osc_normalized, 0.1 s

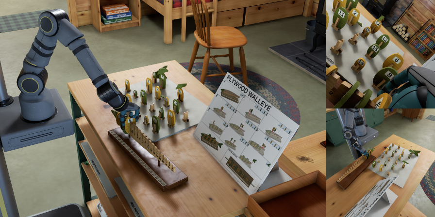R 375 -214 103, -3 11 -99, 99 13 -1, 30, tips 13 9 105, 12 66 105, 5 38 53. Base. Camera -117 -1549 1059, 36 76 -53, 90 -43 0

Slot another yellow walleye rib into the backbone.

[0.000, 0.000, -0.016, 0.000, 0.000, 0.000, 0.64, 0.000, 0.000, 0.000, 0.000, 0.000, 0.000, 0.000, 0.000, 0.000, 0.000, 0.000, 0.000]
